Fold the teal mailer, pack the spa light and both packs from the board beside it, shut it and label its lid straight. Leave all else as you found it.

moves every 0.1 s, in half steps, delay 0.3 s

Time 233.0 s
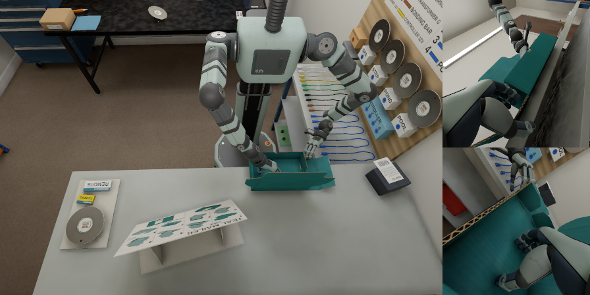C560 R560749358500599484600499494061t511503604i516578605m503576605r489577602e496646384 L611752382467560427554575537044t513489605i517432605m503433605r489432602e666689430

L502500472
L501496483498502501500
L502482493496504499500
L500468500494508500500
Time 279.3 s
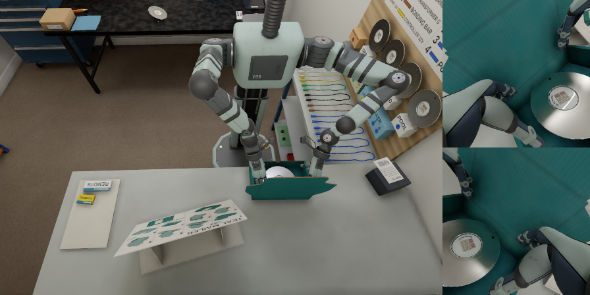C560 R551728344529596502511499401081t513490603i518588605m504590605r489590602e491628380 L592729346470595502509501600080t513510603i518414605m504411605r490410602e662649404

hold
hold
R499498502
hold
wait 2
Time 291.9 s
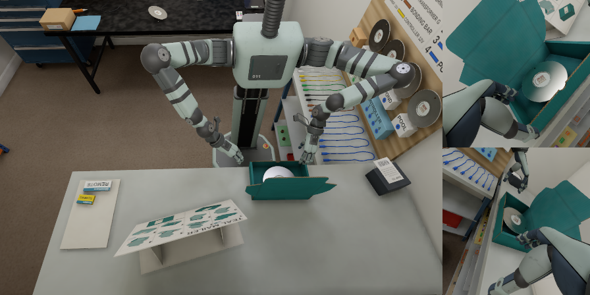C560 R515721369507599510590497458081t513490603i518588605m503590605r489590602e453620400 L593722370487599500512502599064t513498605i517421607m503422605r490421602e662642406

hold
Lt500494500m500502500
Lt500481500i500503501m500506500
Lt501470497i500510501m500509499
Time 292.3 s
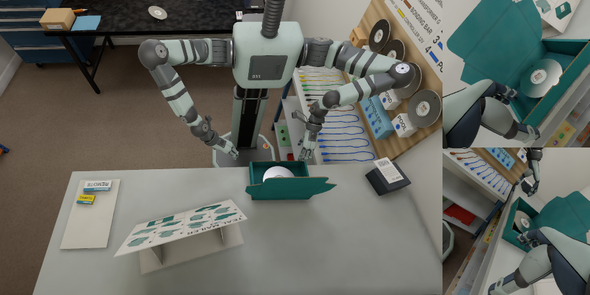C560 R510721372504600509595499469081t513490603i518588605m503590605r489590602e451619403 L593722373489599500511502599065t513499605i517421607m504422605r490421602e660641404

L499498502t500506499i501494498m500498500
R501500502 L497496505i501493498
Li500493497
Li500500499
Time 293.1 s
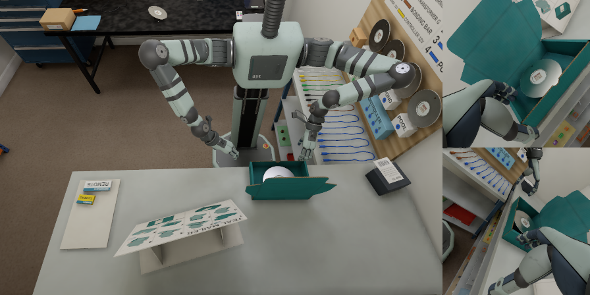C560 R510721372503600509595500469081t513490603i518588605m503590605r489590602e452619402 L593722374489599500511501599065t513499604i518421606m503422605r490421602e660640403

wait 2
B500499500
B500495500
B500489500
B500483500
B501478500
B501474501
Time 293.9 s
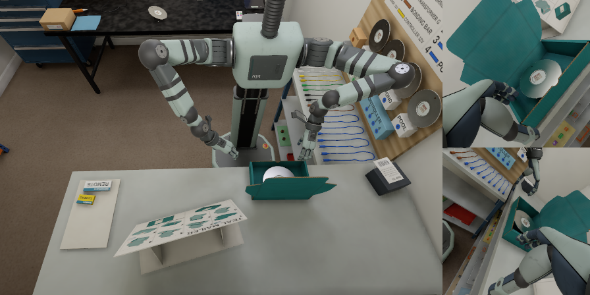C560 R509721372503600509595500469081t513490603i518588605m503590605r489590602e451619402 L592722374489599500511501599065t513499604i518422605m503422605r490421602e659640403

B501469501
B501464500
R499498502500498500500 B501460500
B501455501
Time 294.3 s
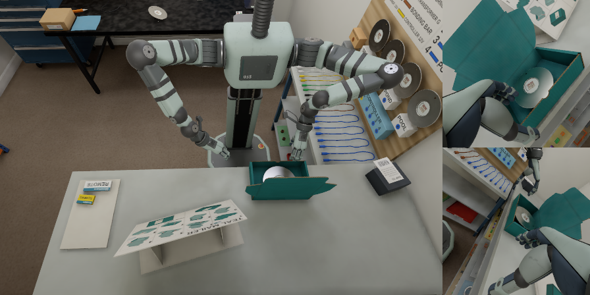C560 R499721371503600509595500469081t513490603i518588605m503590605r489590602e442619402 L581722373489599500511501599065t513499604i518422605m503422605r490421602e650640403

B501451501
B501447501
B502444501
B502441501
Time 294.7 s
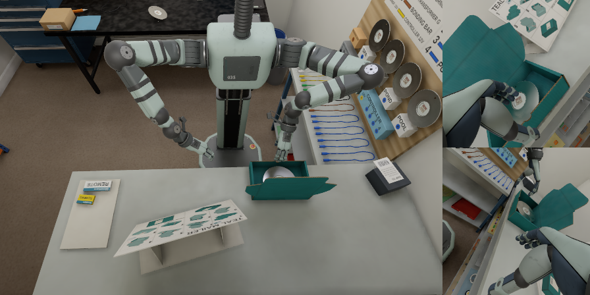C560 R481721370503600509595500470081t513490603i518588605m503590605r489590602e425618401 L563722372489599500511501599065t513499604i518422605m503422605r490421602e633640402

B501439501
R499500502 B501437501
B502434501
B502433501
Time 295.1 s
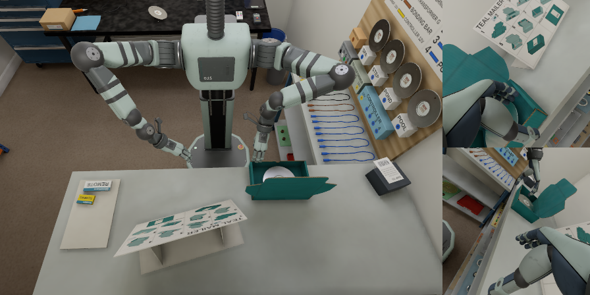C560 R456721369503600509596500470081t513490603i518588605m503590605r489590602e400618399 L538722371489599500511501599065t513499604i518422605m503422605r490421602e608640402

B502432501
B502430500
B501431501
B501431501
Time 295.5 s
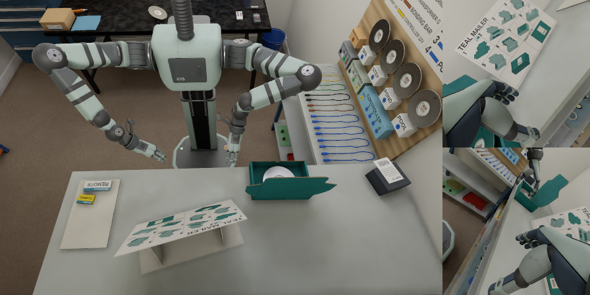C560 R427721367503600509596500471081t513490603i518588605m503590605r489590602e372619398 L509722370489599500510501599065t513499604i518422605m503422605r490421602e580640401

B502431501
B502432501
B502433501
B502436501
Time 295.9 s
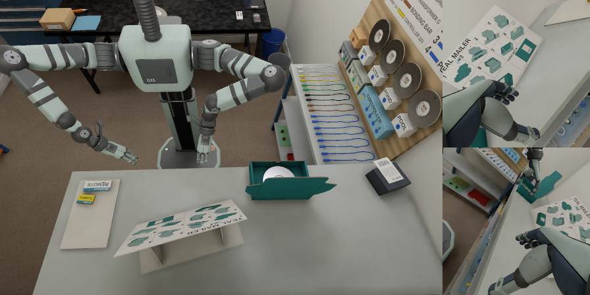C560 R396721366503600509596500471081t513490603i518588605m503590605r489590602e341619396 L478722369489599500510501599065t513499604i518422605m503422605r490421602e549640399

B502438501
B501440501
B501442501
B501446501
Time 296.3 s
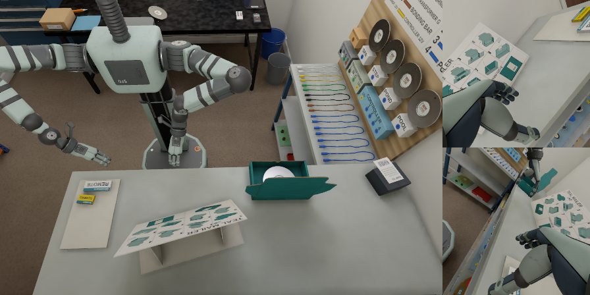C560 R367721363503600509596499471081t513490603i518588605m503590605r489590602e312619394 L449722367489599500510501600065t513499604i518422605m503422605r490421602e520640398

B501450500
B501453500
B501457501
L502500501 B501462501
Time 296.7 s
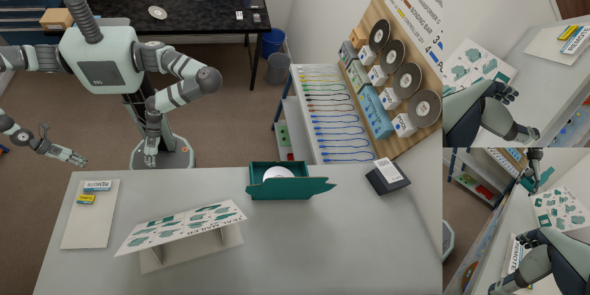C560 R343721362503600509596499472081t513490603i518588605m503590605r489590602e287619392 L425722366489599500510501600065t513499604i518422605m503422605r490421602e495640397

L505500503500500500500 B501467501
B501472500
B501476500
B501481500
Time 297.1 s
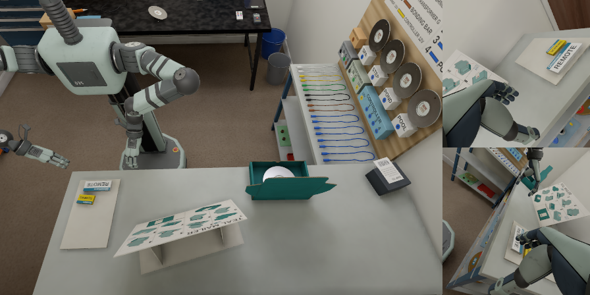C560 R324721361503600509596499472081t513490603i518588605m503590605r489590602e268619391 L407722364489599500509501600065t513499604i518422605m503422605r490421602e476640396

B500486500
B500492500
hold
hold
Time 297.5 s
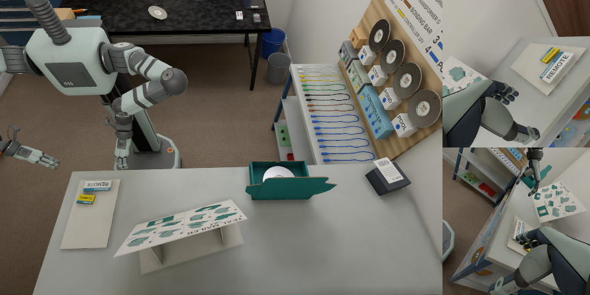C560 R315721360503600509596499472081t513490603i518588605m503590605r489590602e257619390 L397722364489599500509501600065t513499604i518422605m503422605r490421602e465640395

hold
hold
hold
hold
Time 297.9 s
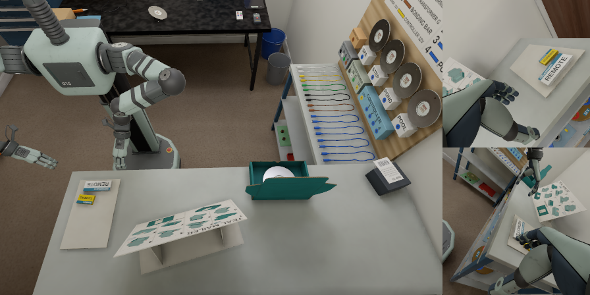C560 R314721360503600509596500472081t513490603i518588605m503590605r489590602e255619390 L396722364489599500509501600065t513499604i518422605m503422605r490421602e463640395

hold
hold
hold
R523506485498496501500
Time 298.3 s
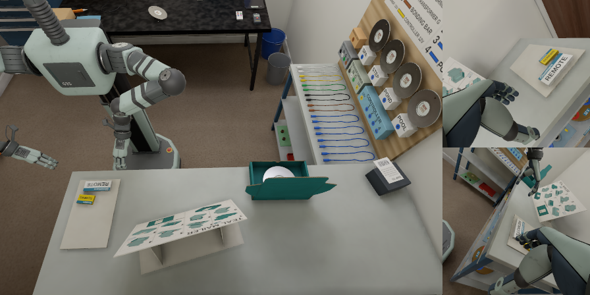C560 R314721360503600509596500472081t513490603i518588605m503590605r489590602e255619390 L396722364489599500509501600065t513499604i518422605m503422605r490421602e463640395

R545514463496494501500
R565520447496492501500
R579524436494488500500
R588526431492486500500
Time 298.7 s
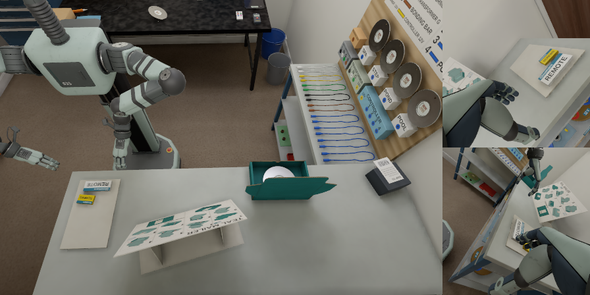C560 R317722358503600508596500474081t513490603i518588605m503590605r489590602e257619388 L396722364489599500509501600065t513499604i518422605m503422605r490421602e463640395

R590528431492486500500
R588526433494488500500
R581524437494490500500
R567520446494490500500
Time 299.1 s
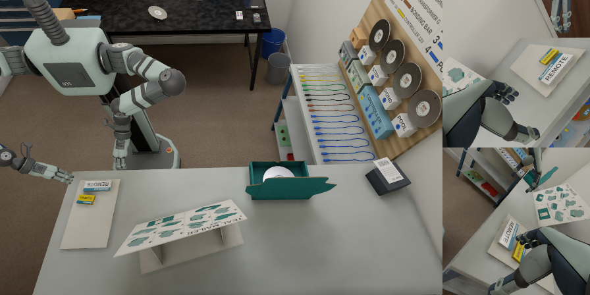C560 R332727345501600505598500481081t513490603i518588605m503590605r489590602e272625375 L397722364489599500509501600065t513499604i518422605m503422605r490421602e463640395

R552516459494492502500
R527508479
R507500496
hold
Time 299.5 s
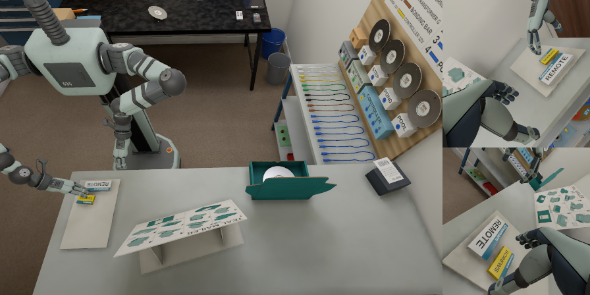C560 R350733330501600501599500490081t513490603i518588605m503590605r489590602e289635366 L397722364489599500509501600065t513499604i518422605m503422605r490421602e463640395

hold
hold
hold
R498500501
